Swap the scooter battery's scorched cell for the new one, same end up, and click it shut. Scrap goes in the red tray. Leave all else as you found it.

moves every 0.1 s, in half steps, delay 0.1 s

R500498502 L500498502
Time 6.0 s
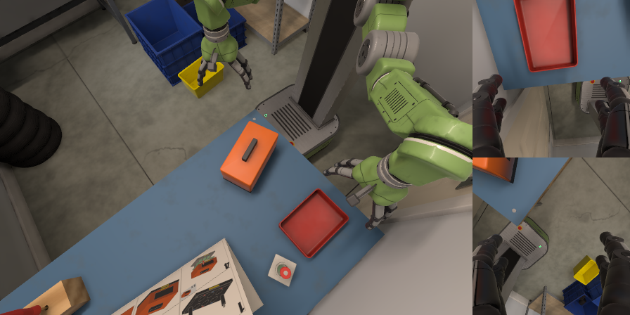C569 R482635364501600495401502516126t518426647i518574647m482574647r482426647e515601432 L561636275495600496449501586126t518574647i518426647m482426647r482574647e578602348

B501499502
B502495506
R500500504 L500498504 B504489513
B506483520
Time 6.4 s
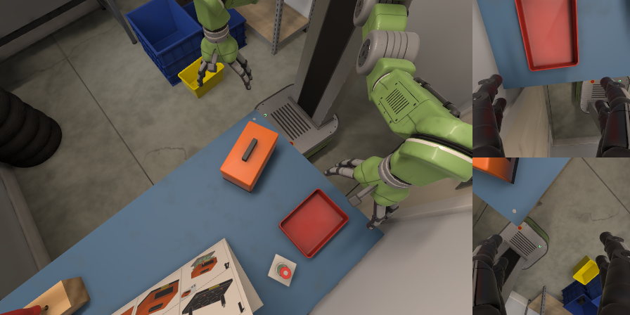C569 R482635364501600495401501514126t518426647i518574647m482574647r482426647e514601431 L562636276495600496448501586126t518574647i518426647m482426647r482574647e578602348

B508478526
B510474532
B512469538
B514464543
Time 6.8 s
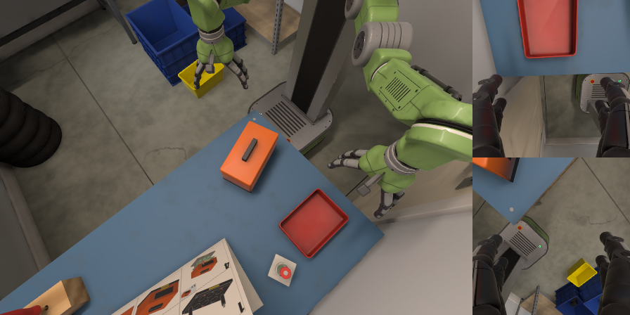C569 R479635363501600495400502504126t518426647i518574647m482574647r482426647e503601433 L567635283496600496440501580126t518574647i518426647m482426647r482574647e576602357

B516460549
B518456554
B519452559
B521448564
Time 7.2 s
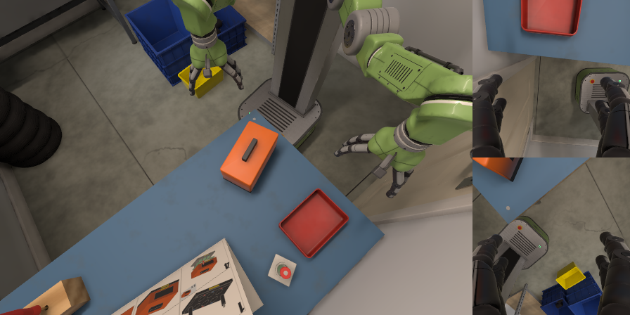C569 R475635359502600496401502488126t518426647i518574647m482574647r482426647e487601433 L574636295496600495428501569126t518574647i518426647m482426647r482574647e571602369

B523445568
B525442571
B526439575
B527438578
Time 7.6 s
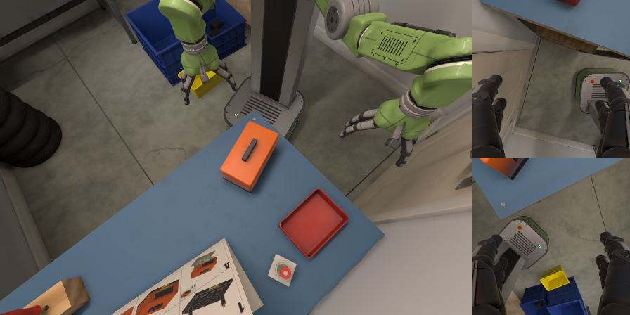C569 R469635354503600496406502467126t518426647i518574647m482574647r482426647e466601428 L580635313498600495414501552126t518574647i518426647m482426647r482574647e561602384

B527436580
B528435581
B529433583
B530433584
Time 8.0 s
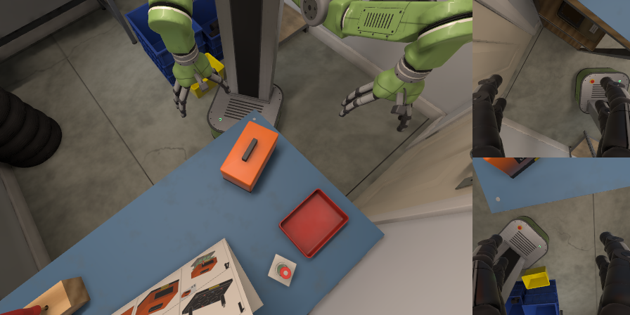C569 R466635348504600497415502447126t518426647i518574647m482574647r482426647e449601421 L583635331499600494405501532126t518574647i518426647m482426647r482574647e551602395

B529432584
B529432584
B529433582
B529435581
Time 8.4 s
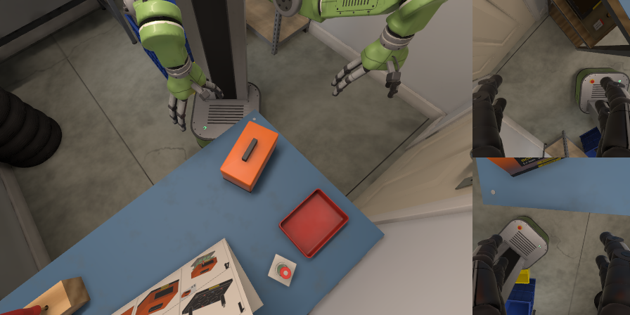C569 R462635338505600498433502425126t518426647i518574647m482574647r482426647e424601401 L580635356501600494400501504126t518574647i518426647m482426647r482574647e529602409

B528436580
B527437578
B526439576
B525442572
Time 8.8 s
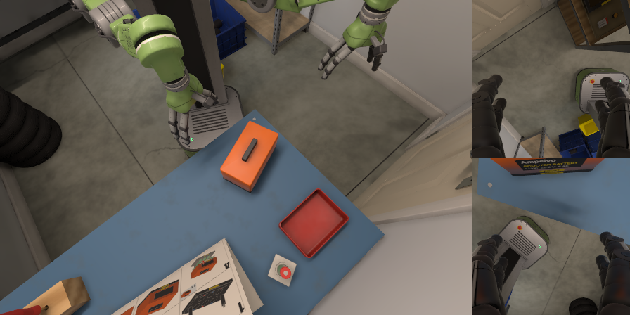C569 R463635330505600499453502412126t518426647i518574647m482574647r482426647e410601382 L572635375502600494402501480126t518574647i518426647m482426647r482574647e510602415

B523445568
B521448564
B520451560
B518455555
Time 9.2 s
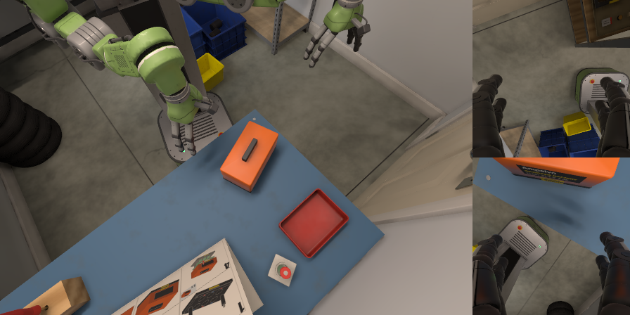C569 R464635323505600500471502404126t518426647i518574647m482574647r482426647e402601364 L563635389503600495408501461126t518574647i518426647m482426647r482574647e493602416

B516460550
B515464545
B513468539
B510473533
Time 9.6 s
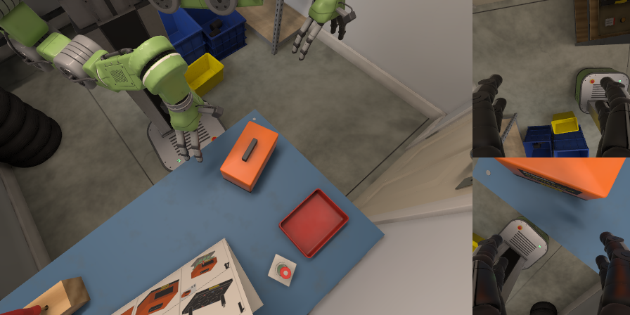C569 R465635319505600501484502401126t518426647i518574647m482574647r482426647e399601353 L555635396504600495413501450126t518574647i518426647m482426647r482574647e485602415

B508478526
B506484520
B504489514
B502494507
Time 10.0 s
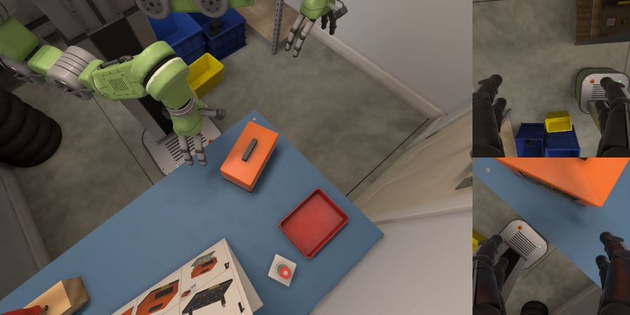C569 R467635317505600501491502400126t518426647i518574647m482574647r482426647e398601344 L550635401504600496418501443126t518574647i518426647m482426647r482574647e477602413

hold
hold
R498494492500488500500t500503500i500498500m500498500r500502500 L491496487502510498500t500497500i500503500m500503500r500497500
R497490480500474498500t500508500i500495500m500495500r500505500e504494494 L481494471506524494500t500492500i500509500m500509500r500491500e485510487
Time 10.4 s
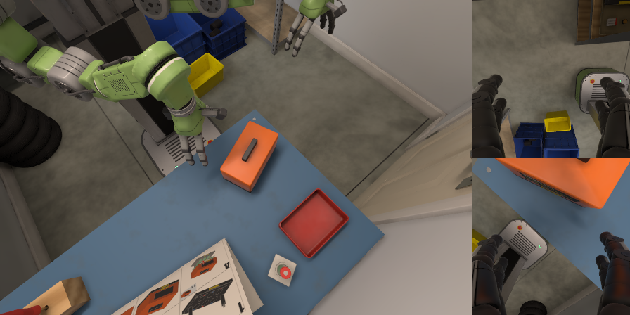C569 R467635316504600501495502400126t518427647i518573647m482573647r482427647e398601343 L550635400504600496416502445126t518573647i518427647m482427647r482573647e476602413

R494484466500460498500t500505500e511494483 L470490452511538491500t500488500i500512500m500512500r500488500
R492480456500448498500t500503500i500496500m500496500r500504500 L461488438513548489500t500489500i500511500m500511500r500489500
R494478454500440498500t500502500i500496500m500496500r500504500 L458486432515554487500t500492500i500511500m500511500r500489500
R496480456500438498500i500496500m500496500r500504500 L456488432515556487500t500494500i500511500m500511500r500489500
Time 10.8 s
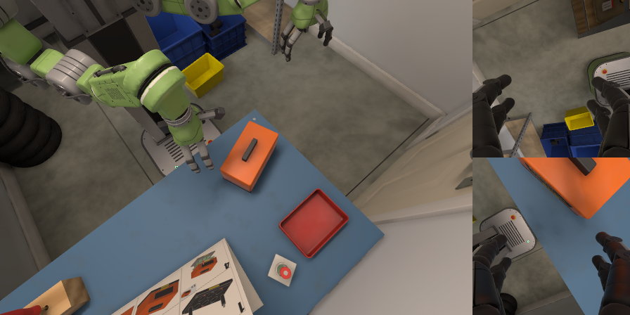C569 R466631307505600504532502405118t518433647i518567647m482567647r482433647e400598339 L543633388513599503403514478103t518560647i518441647m482441647r482559647e469605409

R500482458500438496500t500502500 L456488432515556489500t500495500i500504500m500504500r500496500
R500486462500436496500i500496501m500496501r500504501 L458488430517558489500t500495500i500504500m500504500r500496500
R500490464500436496500t500510502i500484502m500484502r500516502 L458490430517558487500t500501500i500505500m500505500r500495500
R502494464498438494500t500499500i500499500m500499500r500501500 L456492430515556487500t500491501i500523499m500523499r500477499
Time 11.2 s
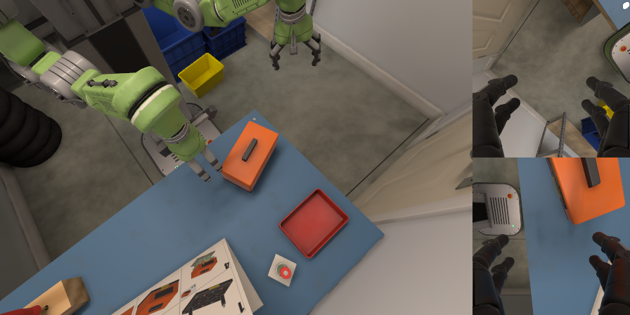C569 R467629300505600506568501427111t518435647i518563647m482563647r482437647e403595334 L535631375524597506404522517091t518554647i518447647m482447647r482553647e463608406

R502494466498438494500t500507501i500491501m500491501r500509501 L456494430515556489500t500499500i500501500m500501500r500499500
R502496468500436494500t500496498i500508498m500508498r500492498 L456494432515558489500t500493500i500505500m500505500r500495500
R504498470500436492500 L456494432515558489500t500501499i500489500m500489500r500511500
R505498472498436492500i500508498m500508498r500492498 L458496430515558487500
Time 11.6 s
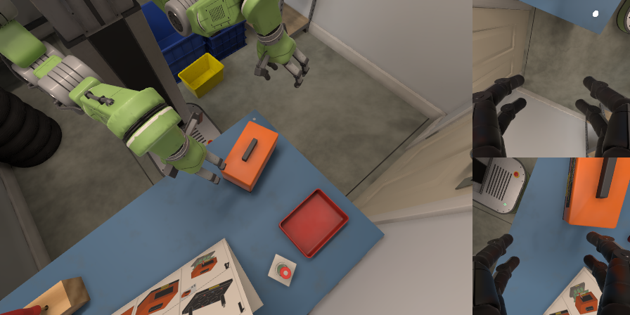C569 R468628292505599509594498467103t518439647i518558648m482558648r482442648e405593329 L526630359536593504423527559078t518549647i518456647m482456647r482544647e457610404

R505500472498438492500 L458496430513558487500
R505502474498438492500e509492480 L456494432513558487500
R505504476498438492500e507488482 L456494432515556487500
R505504476499436490500e509492482 L456496432515558487500
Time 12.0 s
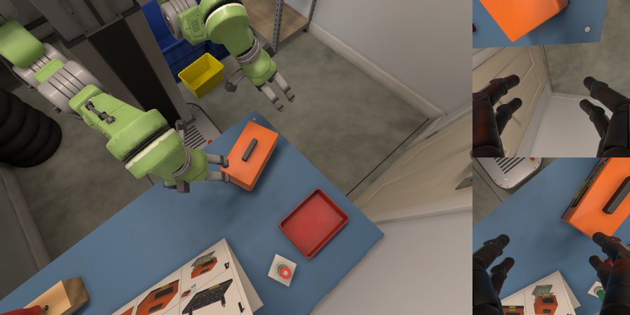C569 R469628286506599512599492514111t518436646i518564646m482564646r482436646e408592324 L517629343546589497459524588086t518551647i518449647m482449647r482551647e453612403

R505506478499436490500e509494482 L458494432515558489500
R507508480499438490500e509494484 L458494432515558487500
R507508482497438490500e507494484 L458494432515558487500
R507510482497436488500e507496486 L457496434515558487500
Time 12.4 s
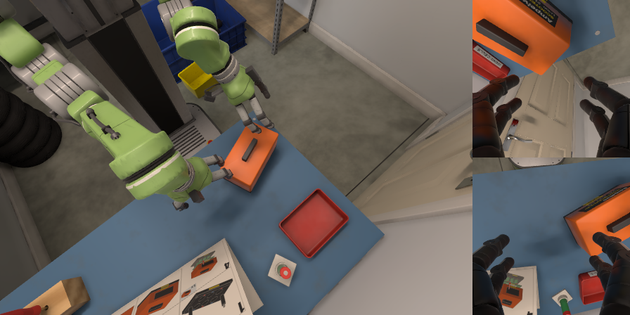C569 R471631281507599514577486563111t518436646i518564646m482564646r482436646e410589320 L506628326551585485509513599086t518551647i518449647m482449647r482551647e450611399

R509510484497436488500e509502484 L461492436513556489500
R509514486499438488500e509506484 L463494442511550489500
R509514488499438488500 L472494454508538492500
R509516488497438488500 L481496471506526494500
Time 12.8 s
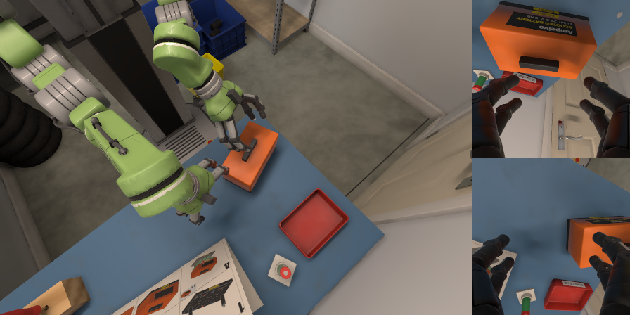C569 R473634277508598517537481591111t518436646i518564646m482564646r482436646e412590316 L499627313550582474544501590086t518551647i518449647m482449647r482551647e449611395

R509518490497438486500 L491496485502514496500
R508518494497438486500
R510520495495438486500 Le505528488
R510524497495438486500
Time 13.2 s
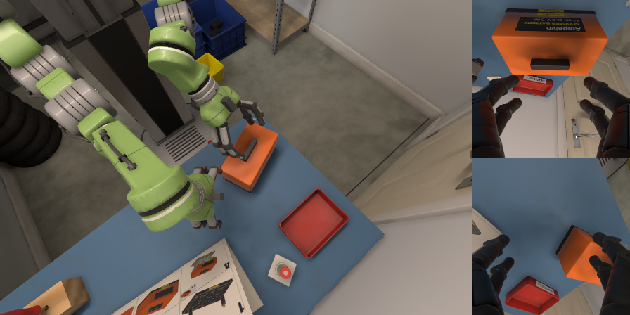C569 R476638275509598519490482598111t518436646i518564646m482564646r482436646e414595314 L497626311550582472550499587086t518551647i518449647m482449647r482551647e449612394

R510526499497438484500
R512528501497438484500 L498500502
R514530505495440484500e506512496 Le502514492
R514534509495440484500
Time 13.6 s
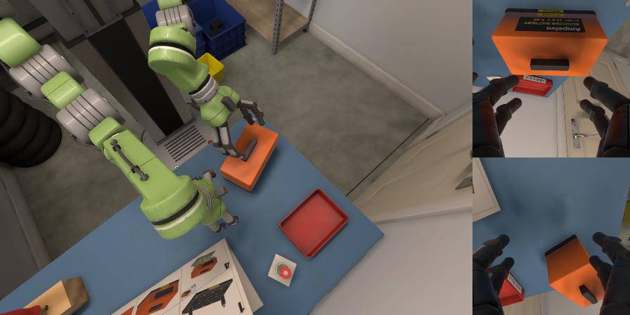C569 R479644275511597521449487585112t518436646i518564646m482564646r482436646e415599312 L497627311550582472550500587086t518551647i518449647m482449647r482551647e449613394

R513536511495442484500
R513534511495446486500
R509528511495458488500
R506518506496474492500
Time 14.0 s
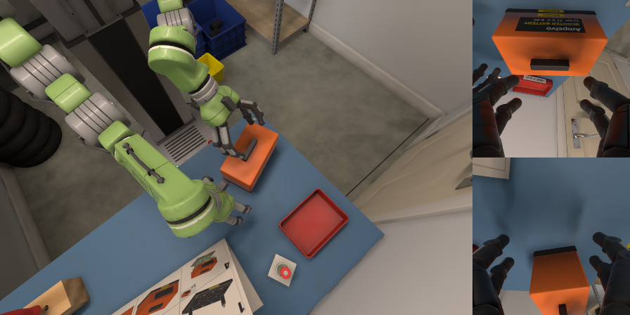C569 R482652276512597523418497557112t518436646i518564646m482564646r482436646e417603313 L497626311550582472550500587086t518551647i518449647m482449647r482551647e450614393

R502508504498486496500
hold
hold
hold
hold
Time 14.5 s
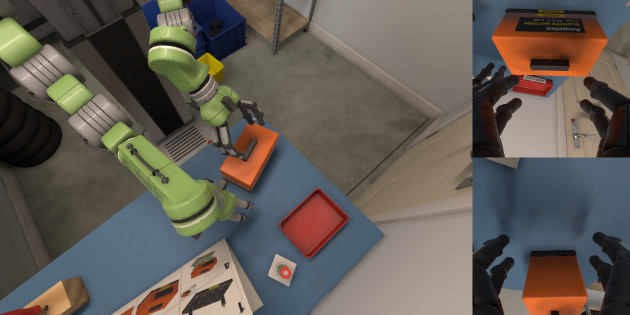C569 R483654277512597522413500549112t518436646i518564646m482564646r482436646e417605313 L497627311550582472550500587086t518551647i518449647m482449647r482551647e450614393

L498498502
R496496504
hold
L498498504
hold
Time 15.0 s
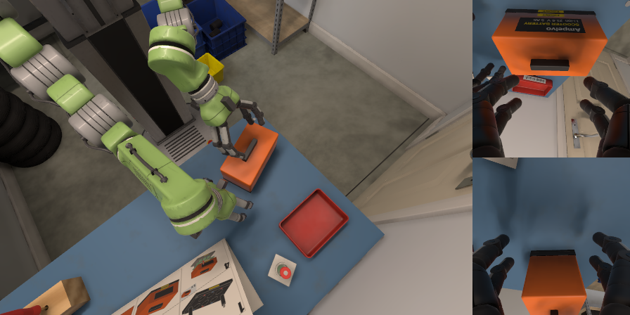C569 R482653277513597522413500550112t518436646i518564646m482564646r482436646e417605313 L497626311550582472550500587086t518551647i518449647m482449647r482551647e450614393

hold
R503512512 L513516491
R509526522 L523534483498502502500
R511534529 L523540485
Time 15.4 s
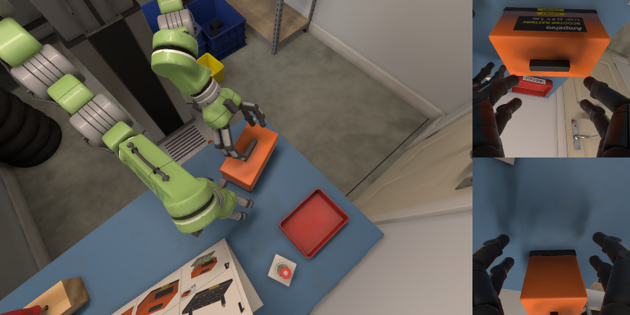C569 R483656279512597523413500550112t518436646i518564646m482564646r482436646e417606314 L500630309549582471550500587086t518551647i518449647m482449647r482551647e451616392

R510534531500502498500 L517538489t500495500i500502500m500502500r500498500
R509526526 L506532494t500489500i500508500m500508500r500492500
R507514520 L500526500t500487500i500511500m500511500r500489500
R507510518 L498514502t500492500i500511500m500512500r500489500
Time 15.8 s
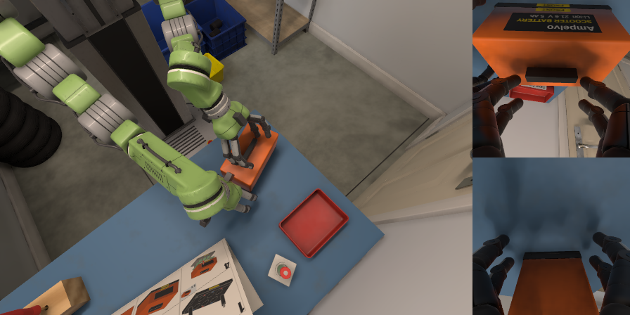C569 R486662285513597522414500550112t518436646i518564646m482564646r482436646e417610318 L502638307549582471550501586071t518542647i518455647m482455647r482545647e451619392

R505508518 L500506502t500507500i500512500m500512500r500488500
R503504510 Li500499500m500512500r500488500
Li500499500m500512500r500488500
R500498502 Lm500512500r500488500
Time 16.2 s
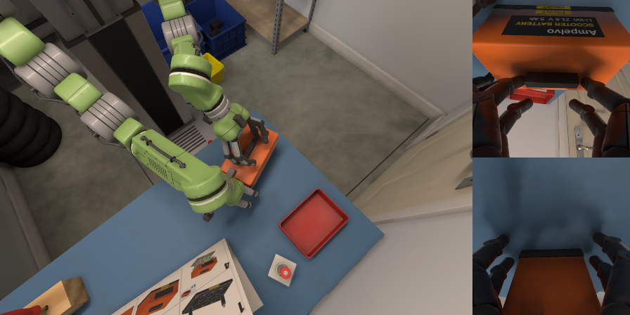C569 R487664287513597522414500550112t518436646i518564646m482564646r482436646e417611319 L502639307549582471550501586075t518548647i518458647m482469647r482531647e451620393

Lt500498500i500502500m500502500r500498500
Lt500483499i500522497m500517495r500483495
Lt500470495i500540489m500532486r500468486
L498498502t500465490i500551480m500541477r500459477
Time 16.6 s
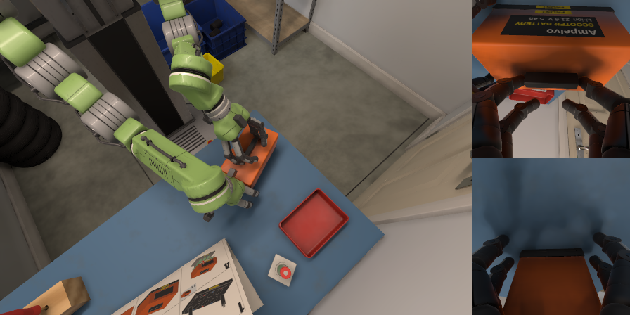C569 R487664287513596523414500550112t518436646i518564646m482564646r482436646e417611319 L502639307549582471550501586064t518541647i518460647m482488642r482513642e451620393

Lt500468491m500527484r500473484
Lt500463488i500554477m500524486r500476486
L498494504m500523487r500477487
Rt500506500i500497500m500497500r500503500 L498492502498500502500
Rt500511500i500491500m500491500r500509500 L498490502494500502500t500464489r500476486
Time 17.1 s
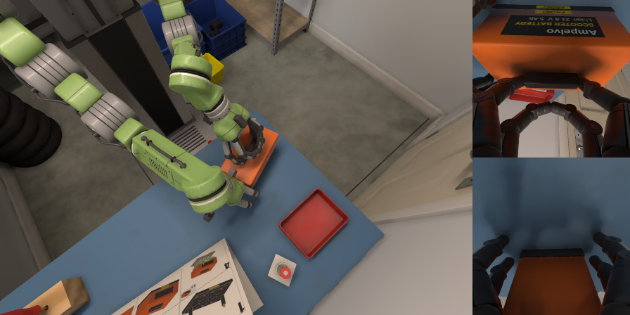C569 R487664287513596523414500550111t518436646i518564646m482564646r482436646e417611319 L502639307549582471550501586063t518539646i518461647m482495640r482505640e451620393

Rt500513500i500487500m500487500r500513500 L498486504494500502500
Ri500487500m500487500r500513500 L498484504494500504500
Ri500494500m500500501r500506500 L498484502492500504500
Rt500503500i500494500r500500501 L496484500494500504500
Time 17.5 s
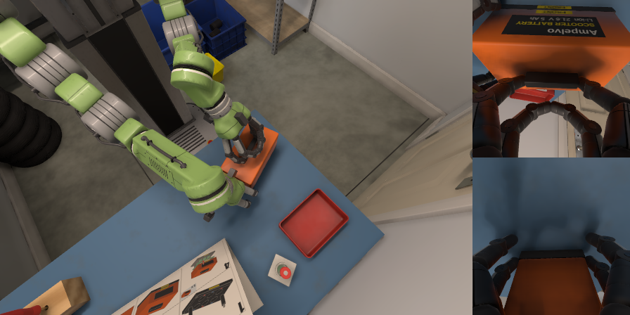C569 R487664287513597523414500550085t518450646i518550646m482556646r482445646e417611319 L503638308547582468550505586063t518540646i518461647m482495640r482505640e451620394

Rt500504500 L496484500494500504500
Rt500501501i500487500m500483501r500514501
Rt500512500i500471496m500465497r500534497
Rt500525497i500457488m500448490r500551489
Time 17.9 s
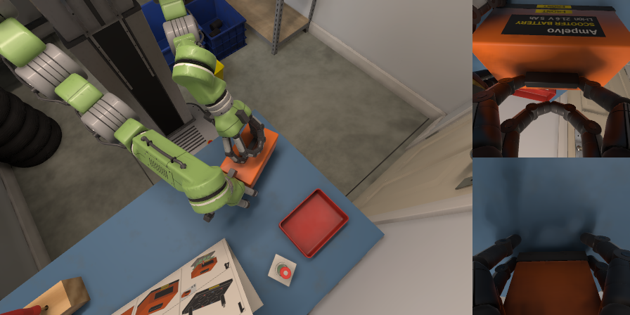C569 R487664287513596523414500550073t518453647i518541646m482555647r482446647e417611319 L503637307546582465550508586063t519540646i518461647m482495640r482505640e451621394

Rt500527496i500461487m500445488r500555487
Rt500513498i500483495m500451491r500550490 L496488502498500502500
R496500502t500480502i500537509m500489500r500509500 L496486502496500502500
R496502502i500544511r500510500 L496482504496500502500
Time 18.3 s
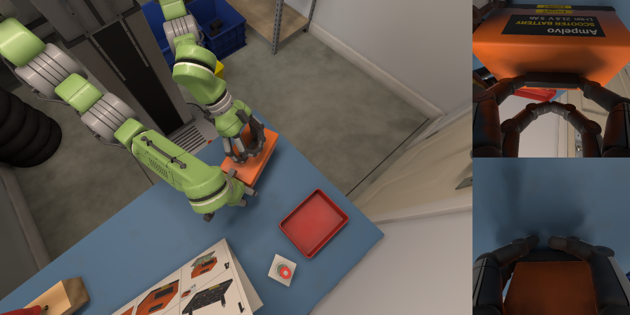C569 R487664287514596523414500550010t518478644i518504637m482554647r482447647e417611319 L503637307546582465550509586063t519540646i518461647m482495640r482505640e451621395

R496506504m500487499r500512499 L496480504496500504500
R496506504m500484499r500514500 L496480504
R498504504t500498500i500510500m500483499r500516500 L496494502
Ri500503500m500485500r500513500 L498494500
